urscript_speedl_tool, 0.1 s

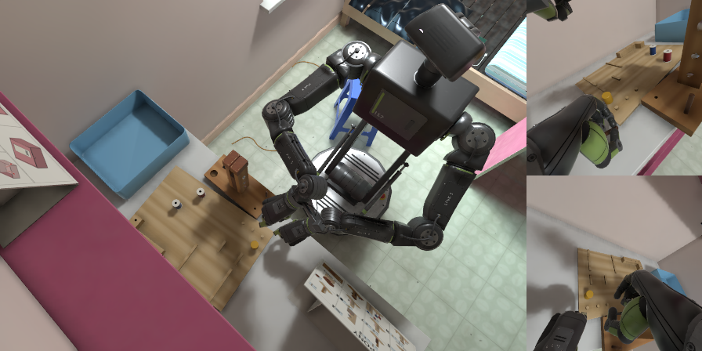R 46 1037 241, 0 100 0, -94 0 -34, 7, tips 17 31 107, 18 63 108, 7 44 75, -10 41 66, -21 39 60. L 82 1214 258, -24 94 24, 86 9 50, 0, tips 17 -36 106, 19 -54 108, 6 -44 64, -10 -42 58, -22 -41 52. Base. Camera 1261, 1 93 36, 100 -1 0

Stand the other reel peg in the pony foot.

speedl(in_tool([0.000, 0.000, 0.000, 0.00, 0.00, 0.00]), a=5) # right
rq_move(236) # right
set_thumb([0.000, 0.000, 0.000]) # right
set_index([0.000, 0.000, 0.000]) # right
set_middle([0.000, 0.000, 0.000]) # right
set_ring([0.000, 0.000, 0.000]) # right
set_little([0.000, 0.000, 0.000]) # right
speedl(in_tool([0.062, -0.005, -0.010, 0.20, 0.48, -0.33]), a=5) # left
rq_move(255) # left
set_thumb([0.000, 0.000, 0.000]) # left
set_index([0.000, 0.000, 0.000]) # left
set_middle([0.000, 0.000, 0.000]) # left
set_ring([0.000, 0.000, 0.000]) # left
set_little([0.000, 0.000, 0.000]) # left
set_base([0.000, 0.000, 0.00])
